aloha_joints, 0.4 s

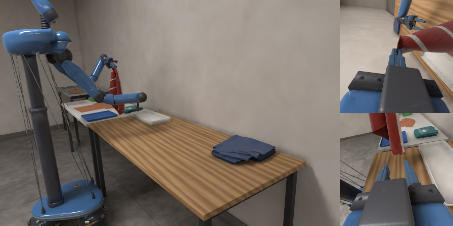R joints 19 28 62 74 -110 -96, 565 -166 244, -4 96 -27, 100 4 0, 40. L joints 11 38 106 80 -110 -134, 562 95 532, 9 -92 -37, 6 38 -92, 2. Torso joints 781. Base. Camera -268 -2030 628, 53 81 -24, 83 -56 -5
[0.184, 0.656, 1.853, 1.402, -1.921, -2.346, 0.02, 0.323, 0.486, 1.083, 1.283, -1.918, -1.671, 0.43, 0.781, 0.000, 0.000, 0.000]

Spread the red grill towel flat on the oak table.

[0.193, 0.659, 1.811, 1.478, -1.909, -2.509, 0.00, 0.282, 0.532, 0.942, 1.229, -1.920, -1.781, 0.43, 0.781, 0.000, 0.000, 0.000]
